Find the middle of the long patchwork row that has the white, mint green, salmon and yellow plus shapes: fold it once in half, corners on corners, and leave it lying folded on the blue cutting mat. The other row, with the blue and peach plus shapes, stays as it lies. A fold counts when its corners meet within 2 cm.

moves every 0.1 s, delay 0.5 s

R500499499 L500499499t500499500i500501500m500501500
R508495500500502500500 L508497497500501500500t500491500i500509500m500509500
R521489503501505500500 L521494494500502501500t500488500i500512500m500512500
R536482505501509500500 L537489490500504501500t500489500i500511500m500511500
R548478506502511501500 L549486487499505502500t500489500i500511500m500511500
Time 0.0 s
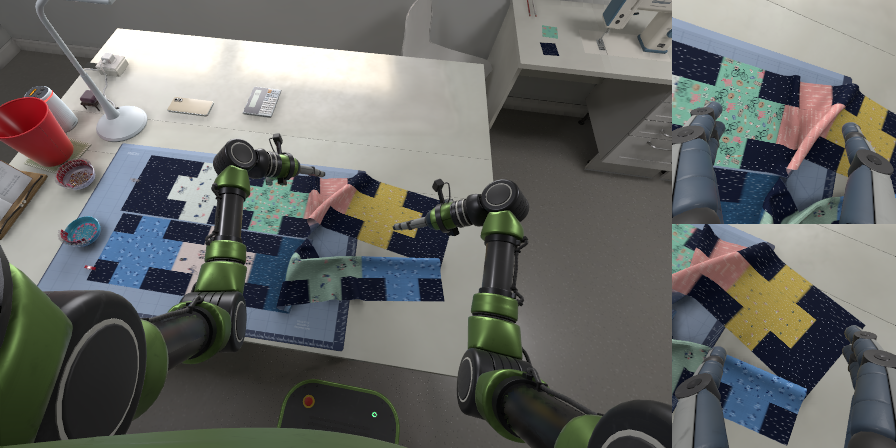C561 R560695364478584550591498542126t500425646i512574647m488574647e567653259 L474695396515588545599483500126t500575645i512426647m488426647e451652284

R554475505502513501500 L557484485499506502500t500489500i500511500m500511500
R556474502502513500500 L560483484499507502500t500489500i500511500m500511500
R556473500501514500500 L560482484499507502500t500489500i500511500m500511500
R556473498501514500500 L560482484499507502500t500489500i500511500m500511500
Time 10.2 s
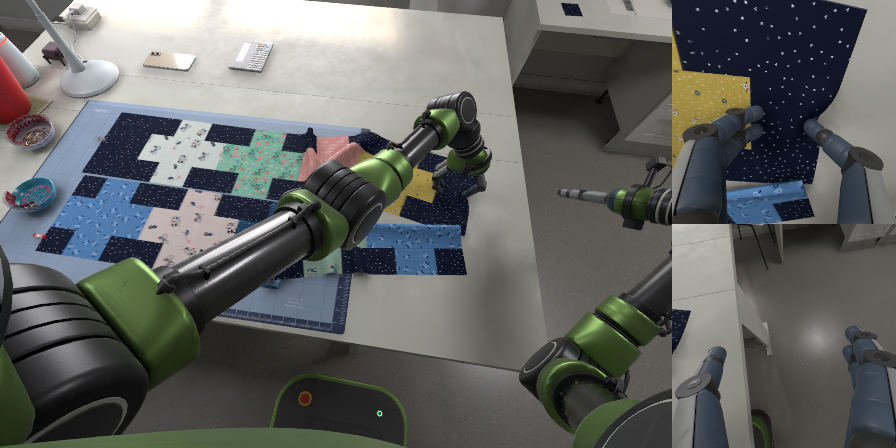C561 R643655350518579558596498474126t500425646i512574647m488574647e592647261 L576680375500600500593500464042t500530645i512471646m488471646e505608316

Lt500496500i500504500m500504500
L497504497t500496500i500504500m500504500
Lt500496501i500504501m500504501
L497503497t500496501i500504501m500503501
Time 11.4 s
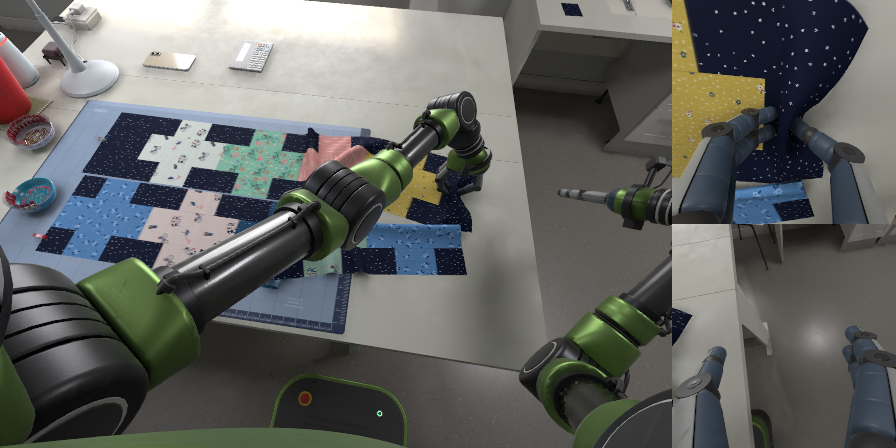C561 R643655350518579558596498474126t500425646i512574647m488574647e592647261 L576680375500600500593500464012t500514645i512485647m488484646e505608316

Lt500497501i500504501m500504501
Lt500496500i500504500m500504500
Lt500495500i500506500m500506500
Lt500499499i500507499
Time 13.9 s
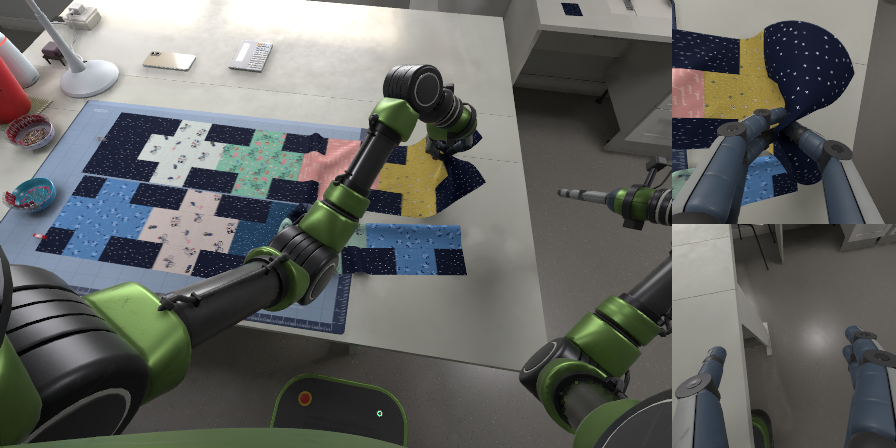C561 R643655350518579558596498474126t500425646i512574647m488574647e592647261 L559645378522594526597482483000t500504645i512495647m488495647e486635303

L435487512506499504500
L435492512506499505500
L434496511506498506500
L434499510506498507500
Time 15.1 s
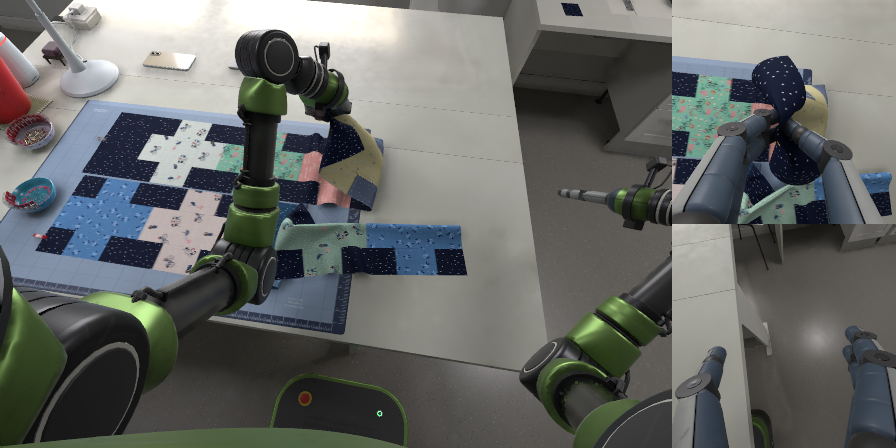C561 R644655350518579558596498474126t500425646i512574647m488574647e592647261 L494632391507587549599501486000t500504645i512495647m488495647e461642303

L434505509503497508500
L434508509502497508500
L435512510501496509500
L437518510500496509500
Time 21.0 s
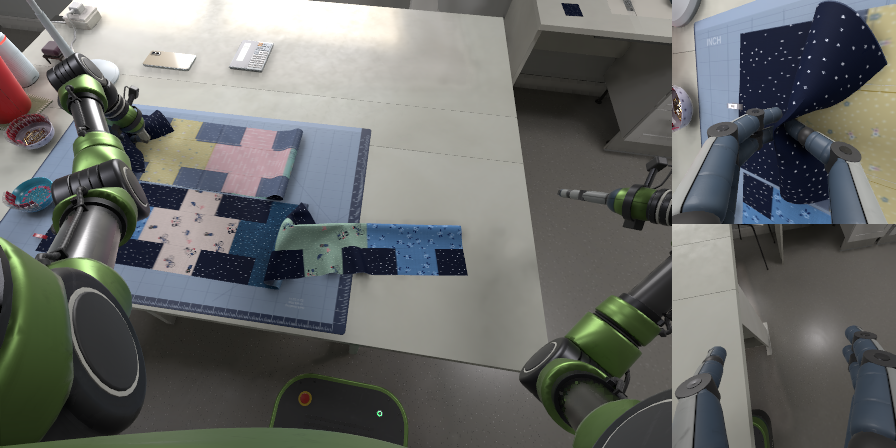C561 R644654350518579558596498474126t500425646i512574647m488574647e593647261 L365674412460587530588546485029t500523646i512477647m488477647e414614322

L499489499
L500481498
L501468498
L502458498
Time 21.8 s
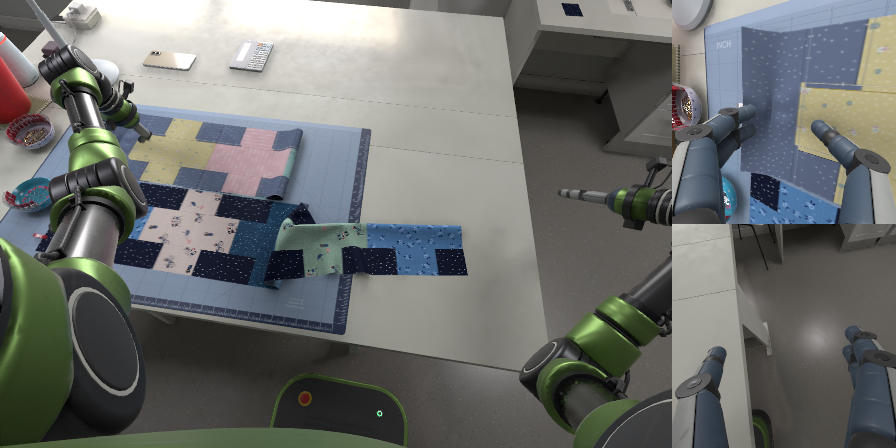C561 R644654350518579558596498474126t500425646i512574647m488574647e593647261 L365669412460587530588546485060t500539646i512462647m488462647e413613322

L553475487510501496500
L556482486511501496500
L555488487511501496500
L551492487510500496500
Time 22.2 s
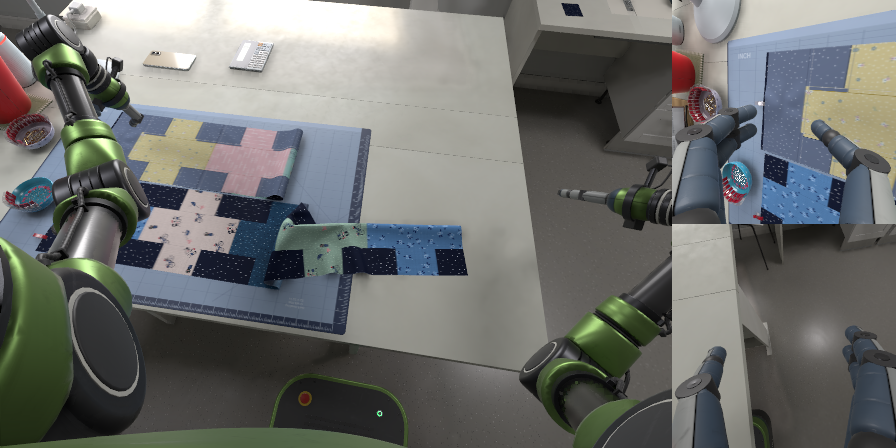C561 R644654350518579558596498474126t500425646i512574647m488574647e593647261 L369651411461586533588545487060t500539646i512462647m488462647e415616321

L545495489509500497500
L538497490508500497500
L531498492506501498500
L524499494505501498500
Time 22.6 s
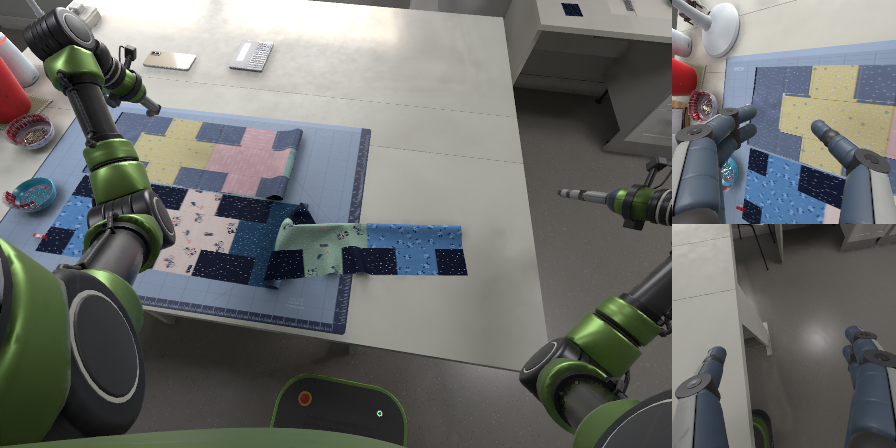C561 R644654350518579558596498474126t500425646i512574647m488574647e592647261 L388644407465583544590543491060t500539646i512462647m488462647e423628314

L516499496
hold
hold
hold
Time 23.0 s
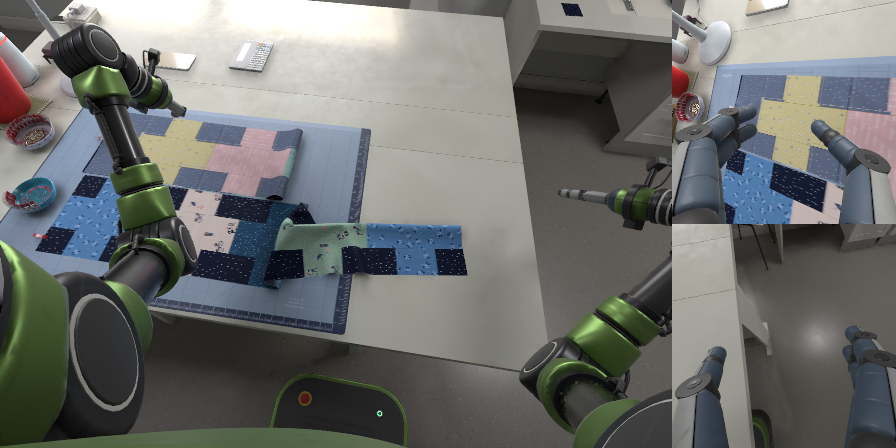C561 R644654350518579558596498474126t500425646i512574647m488574647e592647261 L400643405467579551591541495060t500539646i512462647m488462647e429635309

hold
hold
hold
L499499499
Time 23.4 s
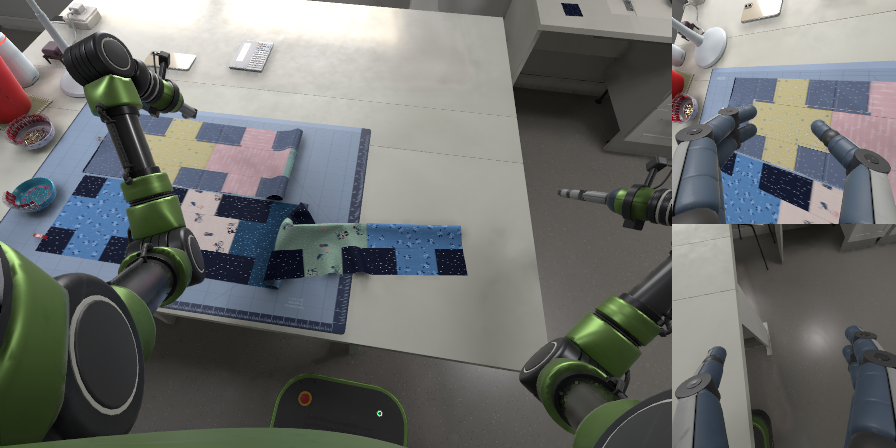C561 R644655350518579558596498474126t500425646i512574647m488574647e592647261 L406643404469578554592540496060t500539646i512462647m488462647e432638306

hold
hold
hold
hold
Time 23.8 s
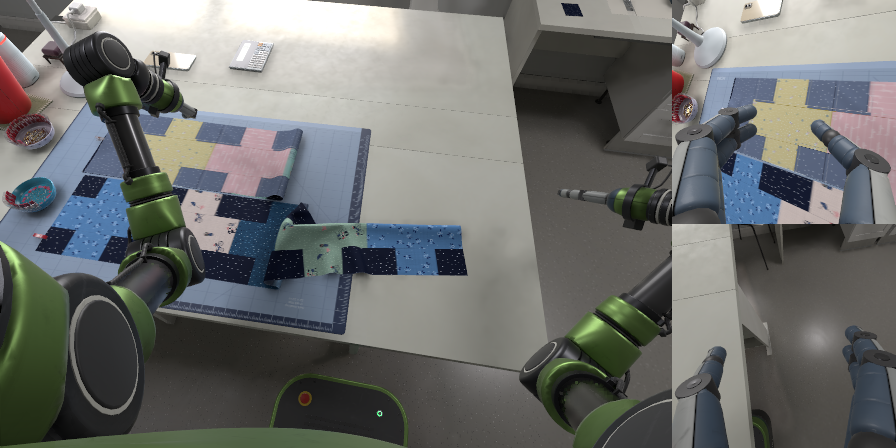C561 R644654350518579558596498474126t500425646i512574647m488574647e592647261 L406643404469578554592540496060t500539646i512462647m488462647e432638306

hold
hold
hold
hold
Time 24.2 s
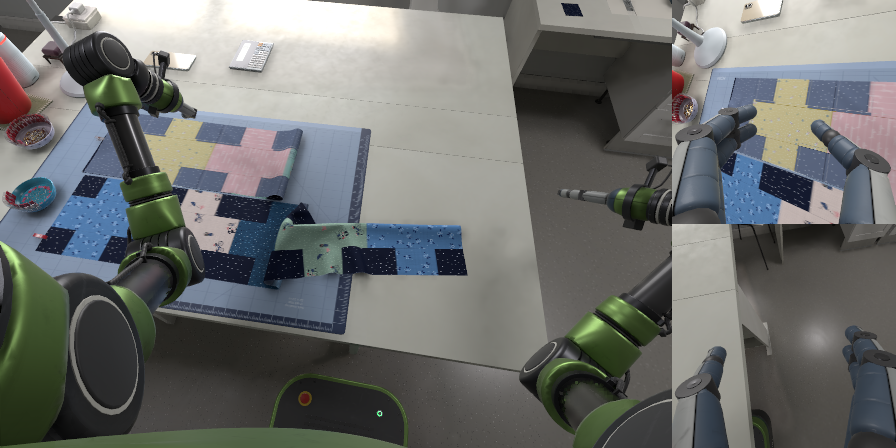C561 R644654350518579558596498474126t500425646i512574647m488574647e592647261 L406642404469578554592540496060t500539646i512462647m488462647e432638306

done
